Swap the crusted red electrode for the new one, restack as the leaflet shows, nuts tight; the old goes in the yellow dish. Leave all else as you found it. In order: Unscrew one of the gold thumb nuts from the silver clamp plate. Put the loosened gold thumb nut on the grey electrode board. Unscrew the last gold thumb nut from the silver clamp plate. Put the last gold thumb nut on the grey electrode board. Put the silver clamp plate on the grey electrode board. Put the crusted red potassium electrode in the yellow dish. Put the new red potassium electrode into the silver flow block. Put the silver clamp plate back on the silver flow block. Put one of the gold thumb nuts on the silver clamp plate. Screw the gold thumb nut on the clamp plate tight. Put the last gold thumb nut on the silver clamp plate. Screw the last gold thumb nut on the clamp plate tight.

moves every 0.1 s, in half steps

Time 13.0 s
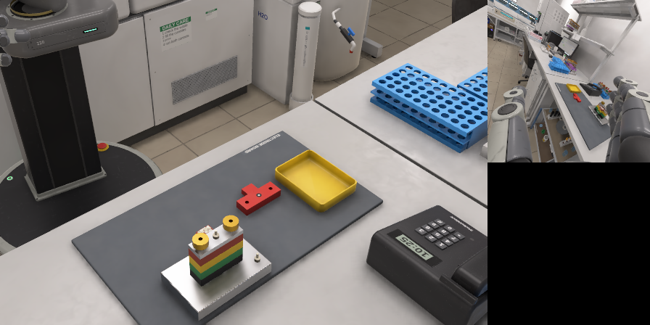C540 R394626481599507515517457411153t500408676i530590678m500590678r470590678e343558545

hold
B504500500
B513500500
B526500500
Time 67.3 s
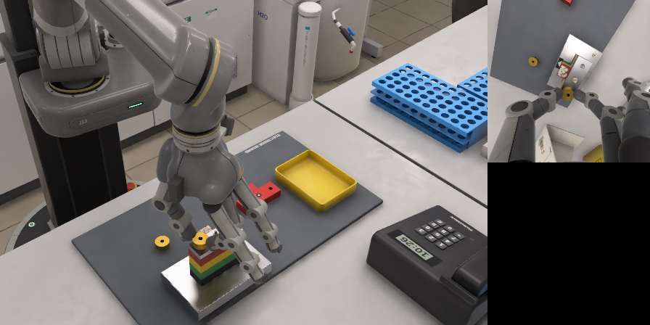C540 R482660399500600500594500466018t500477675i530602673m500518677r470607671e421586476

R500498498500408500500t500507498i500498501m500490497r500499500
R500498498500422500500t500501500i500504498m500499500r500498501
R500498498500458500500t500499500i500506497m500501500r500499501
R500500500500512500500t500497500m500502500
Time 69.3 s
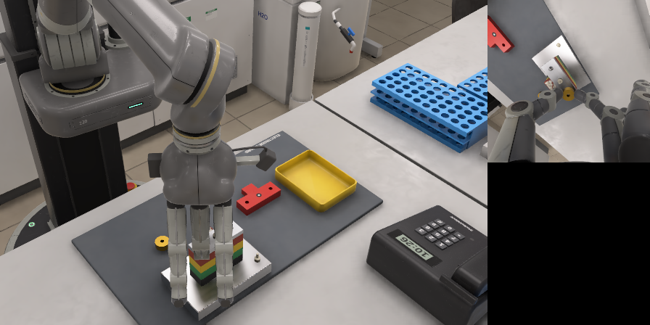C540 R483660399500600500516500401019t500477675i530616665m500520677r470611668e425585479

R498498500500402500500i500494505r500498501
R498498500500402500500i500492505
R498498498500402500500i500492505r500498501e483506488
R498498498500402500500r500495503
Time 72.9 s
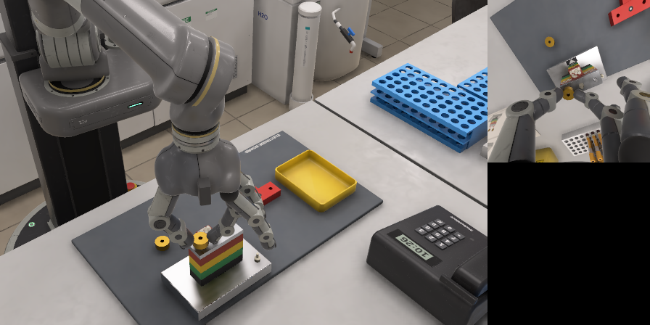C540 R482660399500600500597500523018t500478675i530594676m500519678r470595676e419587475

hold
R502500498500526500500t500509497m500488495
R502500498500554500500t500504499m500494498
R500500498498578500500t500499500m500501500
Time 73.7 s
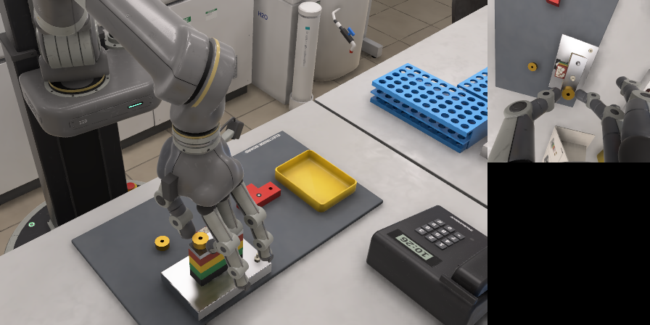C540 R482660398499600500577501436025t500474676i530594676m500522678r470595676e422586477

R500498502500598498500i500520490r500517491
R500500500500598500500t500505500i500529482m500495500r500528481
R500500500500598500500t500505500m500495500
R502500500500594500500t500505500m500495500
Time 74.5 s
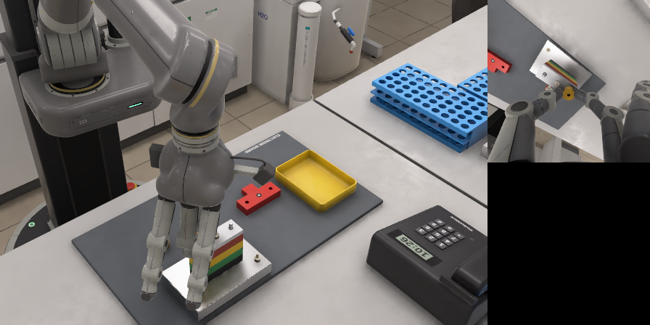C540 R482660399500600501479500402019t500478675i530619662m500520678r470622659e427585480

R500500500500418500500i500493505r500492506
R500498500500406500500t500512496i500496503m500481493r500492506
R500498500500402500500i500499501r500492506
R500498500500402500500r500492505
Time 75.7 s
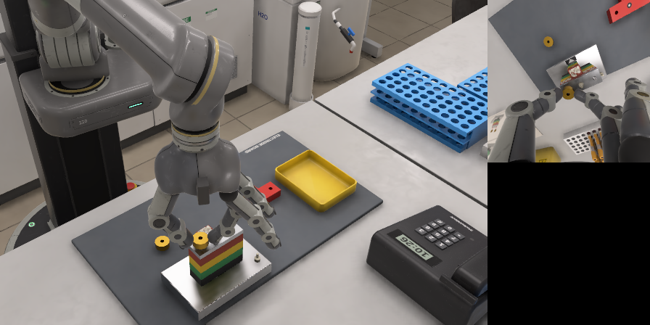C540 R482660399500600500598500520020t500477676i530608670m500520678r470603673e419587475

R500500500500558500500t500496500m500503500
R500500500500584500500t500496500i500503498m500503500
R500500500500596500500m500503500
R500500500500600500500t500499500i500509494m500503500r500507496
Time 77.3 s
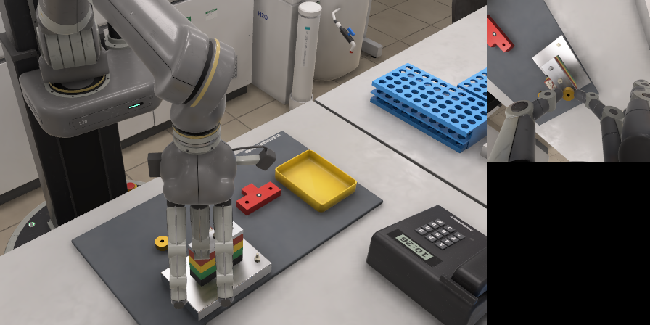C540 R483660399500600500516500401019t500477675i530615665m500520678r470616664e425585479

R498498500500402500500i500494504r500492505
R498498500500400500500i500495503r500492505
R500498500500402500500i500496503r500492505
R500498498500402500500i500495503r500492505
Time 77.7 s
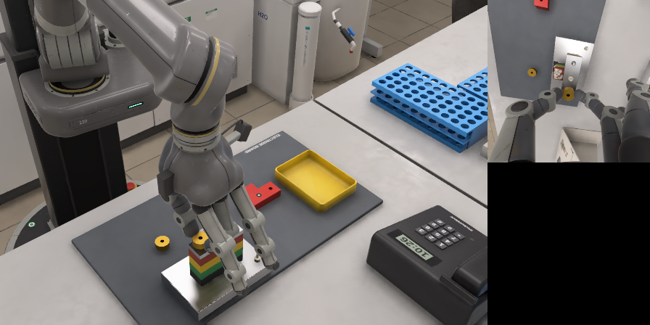C540 R482660399500600500580500439019t500477675i530608670m500519678r470606670e422586477

R500498498500402500500r500492505
R500498498500402500500t500511496i500499500m500483493r500494503
R500500498500414500500t500505499i500503499m500493498r500500499
R500498498500432500500t500499500m500501500r500505497e489506489
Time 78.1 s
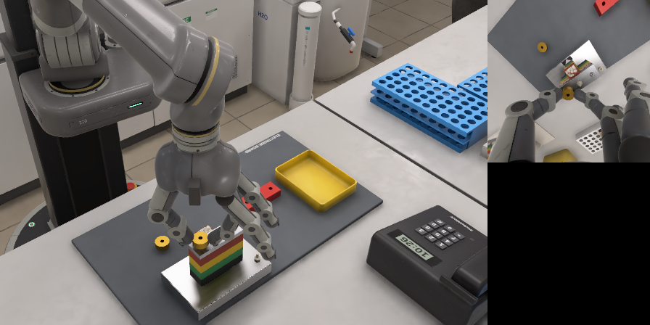C540 R482660399500600500600500507020t500477676i530606671m500519678r470598675e420587475

R500498498500478500500t500498500i500502499m500502500
R500500498500532500500t500497500m500503500
R502502500500572500500t500496500m500503500
R502500500500592500500t500497500
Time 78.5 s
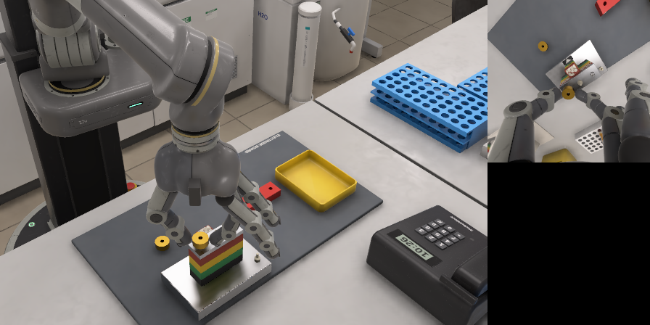C540 R482660399500600500600500493026t500473676i530608670m500523678r470604672e420587475

R500500500500598500500i500508494m500503500r500510494
R498500500500598500500i500512491r500515490
R500500502500598500500i500512491m500502500r500515489
R500498500500598500500i500510492r500511491e509498507
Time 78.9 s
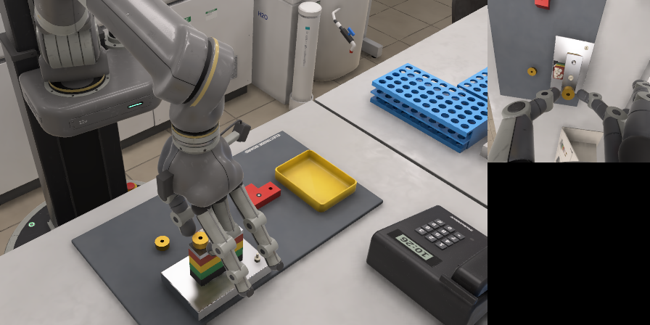C540 R482660399500600500568500426031t500472676i530618663m500526678r470617663e423586477

R500500500500598500500t500505500i500507494m500495500r500508493
R498500500500598500500r500505496
R500500502500596500500t500505500m500495500
R500500500500584500500t500501500
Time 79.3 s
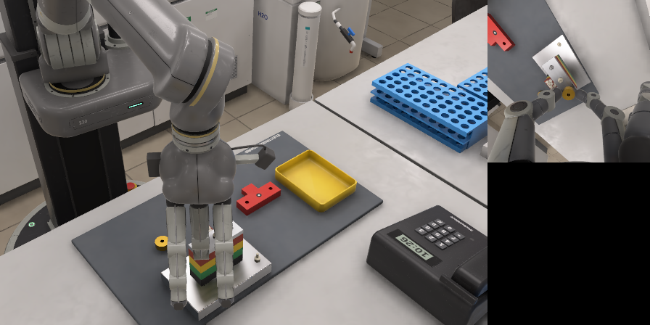C540 R482660399500600500499500400023t500476676i530624657m500522678r470625656e426585479

R500500500500562500500t500505498i500497502m500491497r500497503
R500498500500512500500t500509497i500493506m500484494r500493506
R500498500500460500500t500513495i500493506m500480492r500493506
R500498500500426500500i500492506r500492506
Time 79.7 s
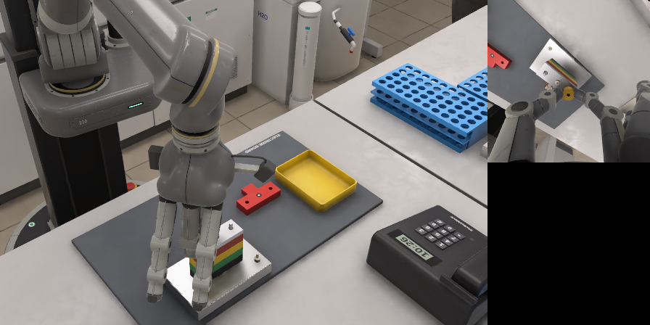C540 R482660399500600500487500401018t500478675i530619662m500519678r470620661e426585480

R500498500500408500500t500513495i500492506m500481492r500492506e483504490
R500498500500402500500t500512496i500492506r500492506
R500498500500402500500i500492505r500492505
R500498500500402500500i500492505r500492505
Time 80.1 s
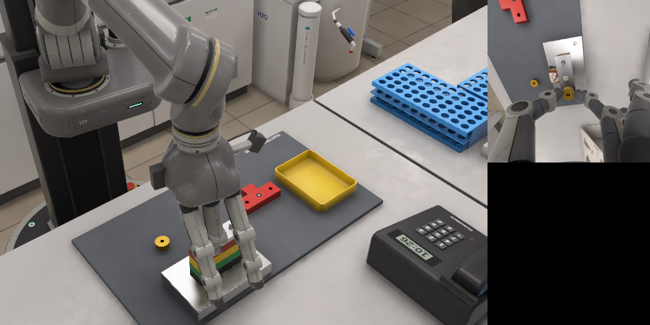C540 R482660399500600500556500417018t500478675i530610669m500519678r470610668e423586477

R500498500500400500500i500492505m500482493r500492505
R500498500500402500500i500492505r500492505
R500498500500402500500
R500498500500406500500
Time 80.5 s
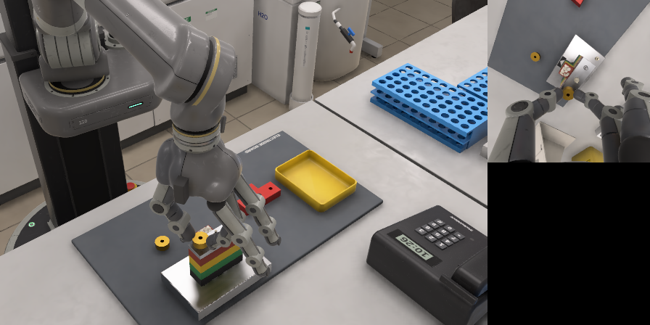C540 R482660399500600500598500478018t500478675i530600674m500518678r470601674e421586476

R500498500500422500500t500512496m500484494r500498501e487508487
R500498498500444500500t500511496
R500498498500470500500
Rm500484494r500499500
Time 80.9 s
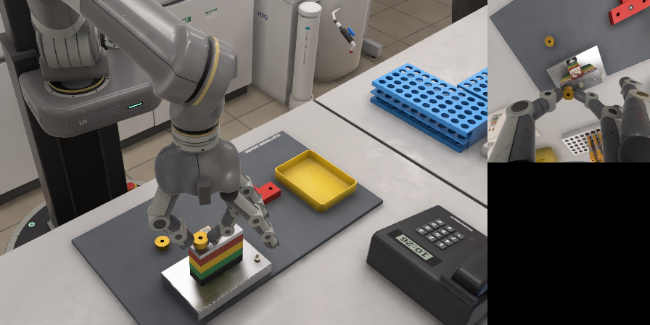C540 R482660399500600500597500522018t500478675i530599675m500519678r470599675e419587474

Rm500485494
Rr500498500
R500498498500508500500t500507498m500490497
R500498498500532500500t500502499m500498499r500501500
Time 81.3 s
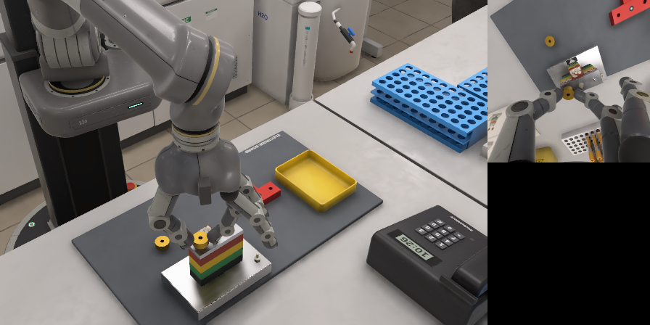C540 R482660399500600500598500521018t500478675i530599675m500519678r470597675e419587474

R500500498500558500500t500499500m500501500
R502500500500580500500t500498500m500502500
R502500500500594500500t500496500m500503500
R500500500500598500500t500495500i500503498m500505500r500503498
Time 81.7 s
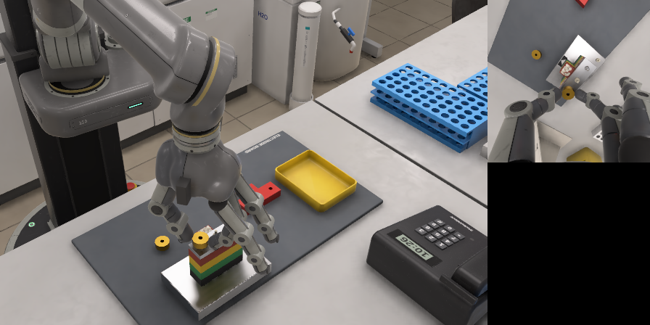C540 R482660399500600500594500465024t500475676i530599675m500522678r470599675e421587476

R500498500500598500500t500495500i500514491r500514491
R500498500500598500500t500498500i500519487r500516490
R500500502500598500500i500520486m500498500r500522485
R500500502500600500500t500505500i500514489m500494500e505496508
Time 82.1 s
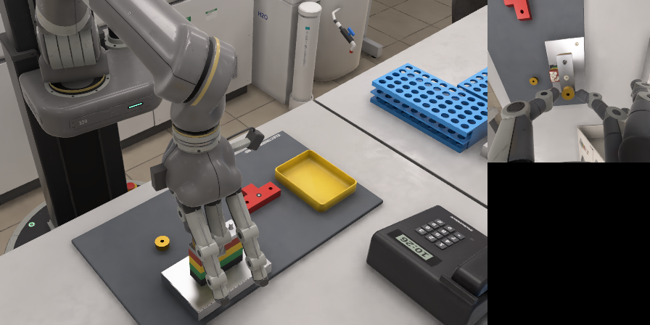C540 R482659399500600500545500410031t500471676i530617663m500525678r470615664e424586478

R500500500500598500500
R498500500500590500500m500496500
R500500500500576500500t500505500i500503497
R500500500500540500500t500502499m500495498
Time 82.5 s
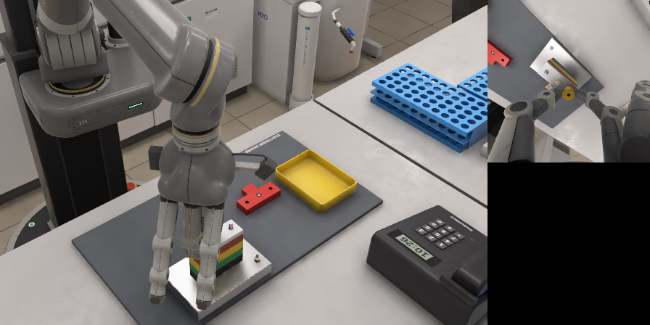C540 R482660399500600500478500402022t500476676i530620661m500521679r470624657e426585479

R500500500500484500500t500506498i500501499m500487495r500495504
R500500500500440500500t500510496i500497502m500480492r500493506
R500498500500416500500t500512496i500494505m500479492r500492506
R500498502500404498500t500512496i500494505r500492506
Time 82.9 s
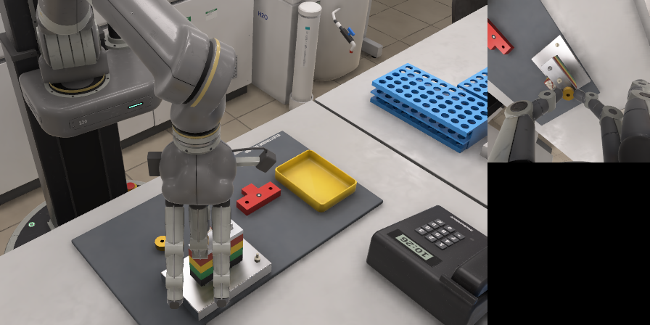C540 R482660398500600500512500401018t500477675i530614666m500518678r470618662e425586479

R500498502500402498500i500496503r500492506
R500498500500402500500i500496503r500492505
R500498500500402500500r500492505e485506489
R500498500500402500500t500510496i500497502m500483493r500492505
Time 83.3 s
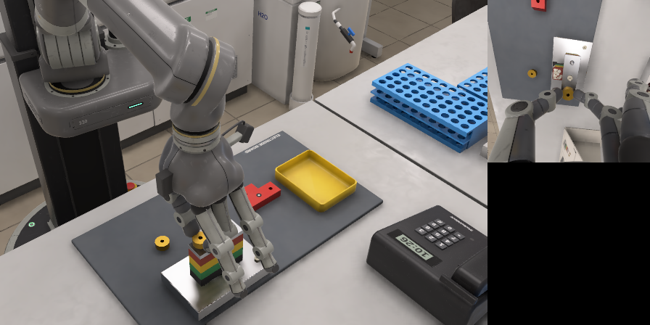C540 R482660399500600500577500436018t500477675i530610669m500518678r470608669e422586477

R498500500500402500500r500492505
R500498500500402500500t500509497m500485494r500492504
R500498498500410500500t500504499i500501500m500493498r500499500
R500500498500424500500t500499500m500501500r500505497
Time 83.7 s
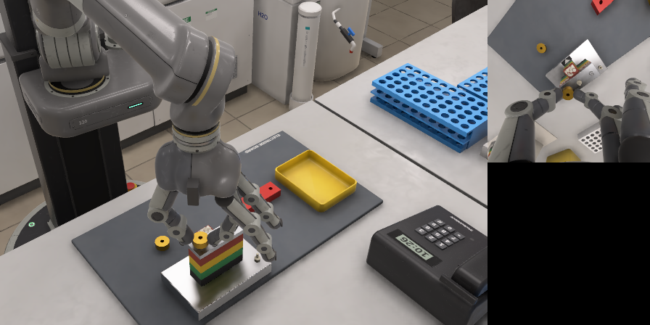C540 R482660399500600500600500504019t500477675i530608670m500518678r470600674e420587475

R500500498500468500500t500498500m500502500
R500500500500524500500t500497500m500503500
R500500502500566500500t500496500m500503500e502496504
R500500500500588500500t500496500i500507495m500506500r500508495
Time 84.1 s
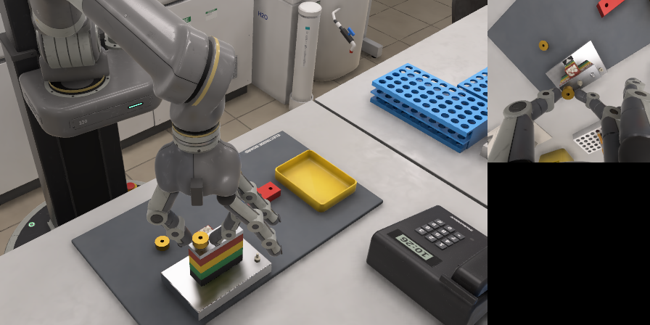C540 R482659399500600500600500496025t500474676i530608671m500522678r470606671e420587475

R500500498500596500500t500496500i500511492r500513492
R500500500500598500500t500499500i500508494r500513491
R500498502500600500500i500505496r500510492
R498498500500598500500i500506495r500505495
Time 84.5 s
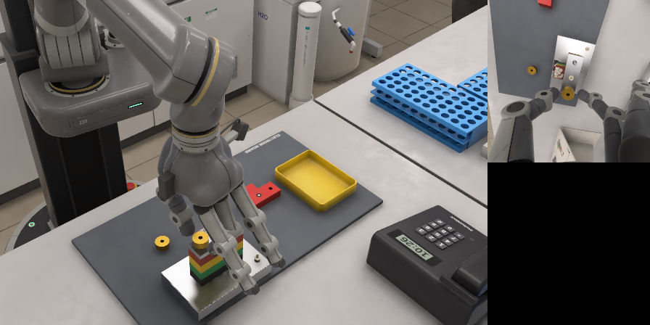C540 R482659399500600500570500429033t500471676i530616664m500526678r470618663e423586477

R500500500500598500500t500504500i500508493m500495500r500507494e507496507
R500500502500598500500i500507494
R500500500500598500500t500504500m500495500
R500500500500586500500t500504500m500496500
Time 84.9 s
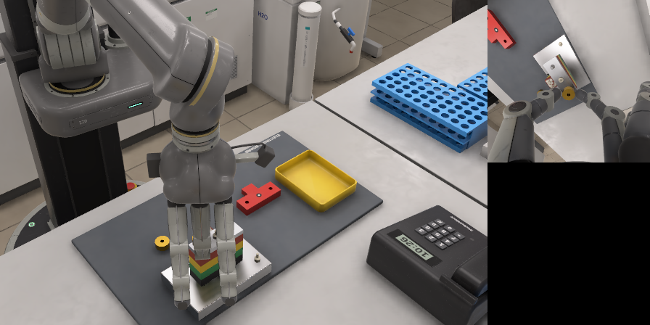C540 R482659399500600500512500401026t500474676i530624658m500523678r470623658e425585479

R500500500500568500500t500504500
R500500500500522500500t500502499m500494498r500499500
R500498500500470500500t500507498i500496503m500486495r500496503
R500500500500432500500t500511495i500492507m500479491r500493506
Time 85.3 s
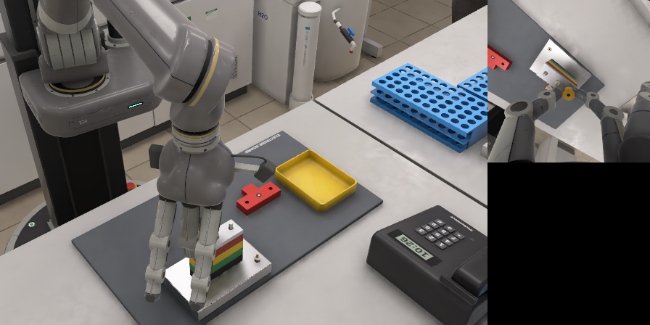C540 R482660399500600500484500401021t500476675i530624658m500520678r470623659e426585479

R500498500500410500500t500512496i500492506r500492506
R500498502500402500500t500513496i500492506m500480492r500492506e481504490
R500498500500402500500i500492506r500492506
R498498500500402500500i500492505r500492505
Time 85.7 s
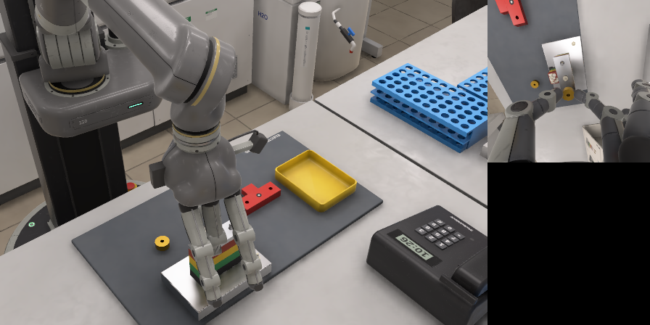C540 R482660399500600500553500415019t500477675i530614666m500519678r470614666e423586477

R500498500500402500500i500492505m500480492r500492505
R498498500500402500500i500492505r500492505
R500500500500402500500i500492505r500492505
R500500500500404500500i500492505r500492505
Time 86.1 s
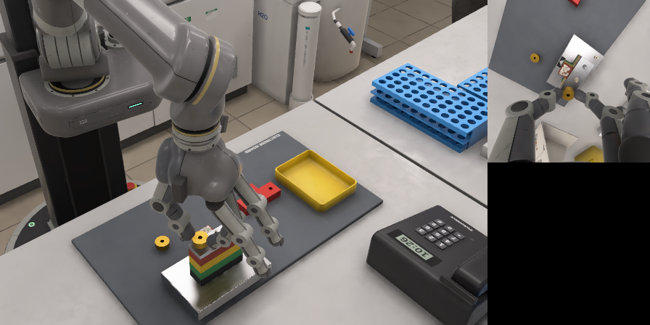C540 R482659399500600500597500475019t500477675i530604672m500519678r470604672e421586476

R500500500500418500500i500494503r500493504
R500500498500438500500
R500496498500466500500
R500494500i500498501
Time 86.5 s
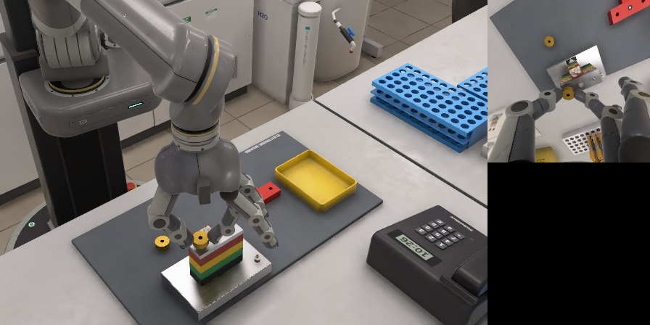C540 R482659399500600500598500522019t500477675i530598675m500519678r470597676e419587475

R500494500
hold
hold
R500500500500500500500
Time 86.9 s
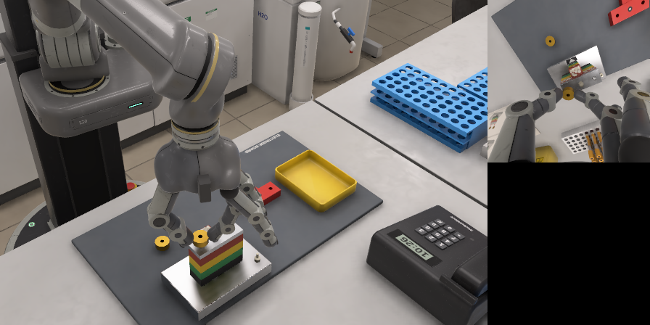C540 R482658399500600500597500522019t500477675i530596676m500519678r470597676e419587475

hold
hold
R500482500500506500500
R494462503500512500500
R473450511500528500500e486482517
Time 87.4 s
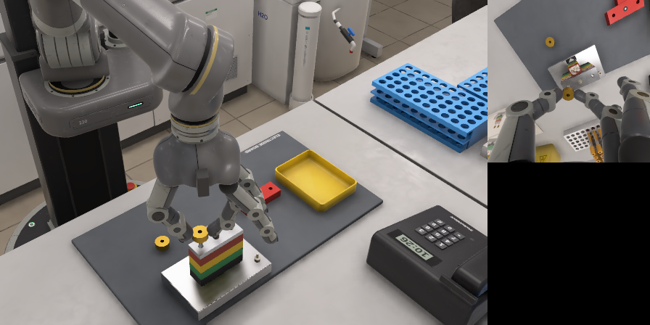C540 R482655399500600500598500518019t500477675i530596676m500519678r470597676e420586476

R451450518500546500500
R434466526500560500500
R426490531502570500500
R428512529502574500500
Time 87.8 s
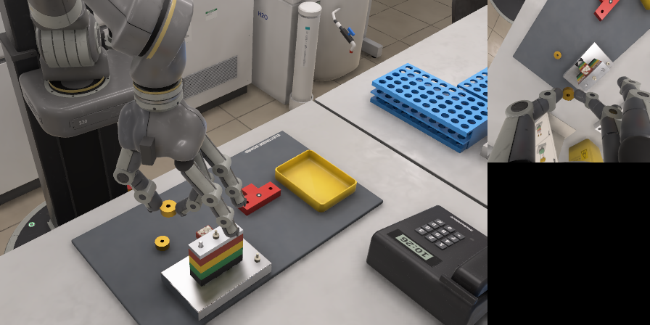C540 R471648403500600499598500482019t500477675i530596676m500519678r470597676e412578485

R434528524500574500500
R448546521500576502500
R459558516502576500500
R471570511502574500500
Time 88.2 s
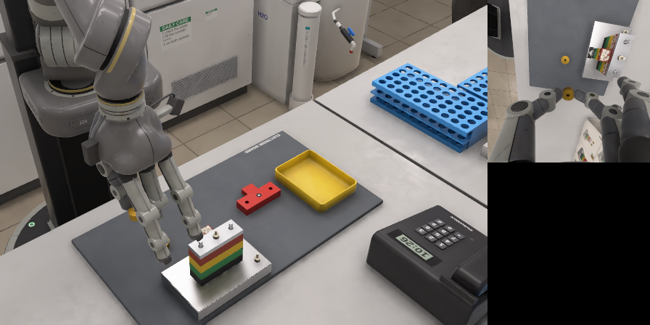C540 R457657408500600500567500426019t500477675i530596676m500519678r470597676e408572493

R477576508500572500500
R487582507500568500500
R492582505500558500500e501508484
R496572502500540500500
